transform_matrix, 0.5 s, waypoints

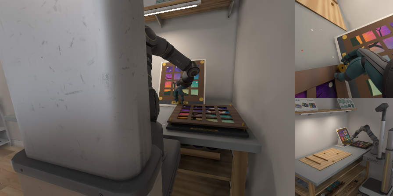R 534 -42 52, 2 -2 -100, 75 66 0, 39, tips 13 13 105, 17 65 106, 3 65 105. Base. Camera -322 -174 273, 91 36 -22, 35 -93 -6
matrix: -0.659 0.752 0.017 0.534 0.751 0.659 -0.025 -0.042 -0.030 -0.003 -1.000 0.052; gripper: 0.039; thumb: 0.013 0.013 0.105; index: 0.017 0.065 0.106; middle: 0.003 0.065 0.105
base: 0.000 0.000 0.000

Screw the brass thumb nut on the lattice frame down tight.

matrix: -0.893 0.451 0.003 0.534 0.451 0.893 -0.002 -0.028 -0.003 0.000 -1.000 0.054; middle: 0.004 0.065 0.105
